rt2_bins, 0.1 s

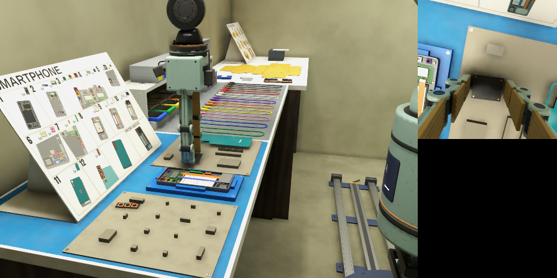R 645 156 836, 0 0 -100, 8 -100 0, 60. Camera 363 976 1181, 26 -90 -35, -96 -27 -1

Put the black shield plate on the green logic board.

0 128 128 128 128 128 128 168
